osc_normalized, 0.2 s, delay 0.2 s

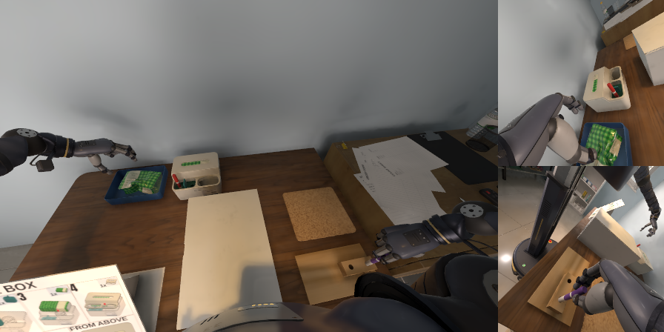R 172 -431 137, 0 0 -100, 2 100 0, 7, tips 15 36 125, 24 57 126, 7 60 126, -10 41 61, -21 40 55. L 621 375 219, 9 -15 -98, -47 86 -18, 76, tips 15 -1 124, 23 -92 126, 6 -92 125, -10 -40 66, -22 -39 59. Base. Head -11 49. Camera 127 -15 680, 65 -12 -75, -19 -98 0

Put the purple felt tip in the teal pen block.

[0.112, 0.086, 0.152, 0.000, -0.002, -0.057, 1.00, 0.008, 0.005, -0.002, -0.005, -0.011, -0.003, -0.005, -0.009, 0.003, -0.006, 0.004, -0.007, 0.000, 0.000, 0.000, 0.000, 0.000, 0.000, 0.000, 0.000, 0.000, -0.58, 0.000, 0.000, 0.000, 0.000, 0.000, 0.000, 0.000, 0.000, 0.000, 0.000, 0.000, 0.000, 0.000, 0.000, 0.000, 0.000, 0.000, 0.000, 0.000, 0.000]
